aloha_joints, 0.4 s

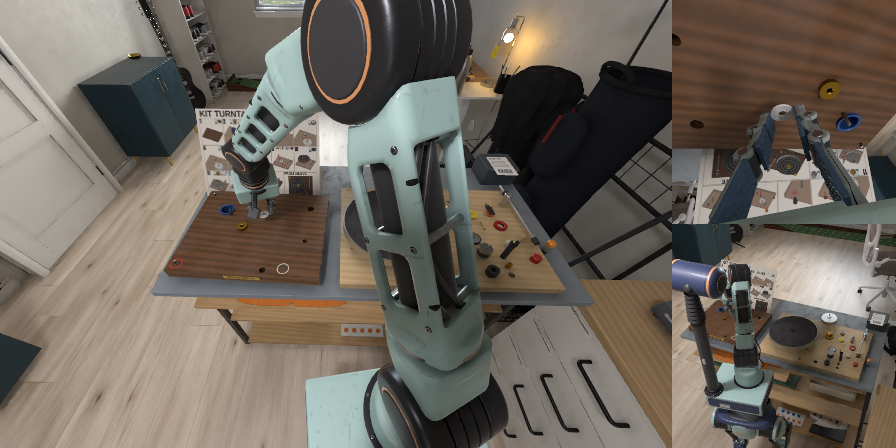R joints -17 26 16 107 -28 27 39, 543 263 126, 38 11 -92, -23 97 2, 27. Torso joints 355. Base. Camera -2 124 640, 66 -9 -74, -14 -99 0
[-0.289, 0.453, 0.283, 1.867, -0.484, 0.479, 0.683, 0.20, 0.355, 0.000, 0.000, 0.000]

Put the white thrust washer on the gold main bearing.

[-0.369, 0.583, 0.310, 1.745, -0.547, 0.461, 0.599, 0.17, 0.356, 0.000, 0.000, 0.000]
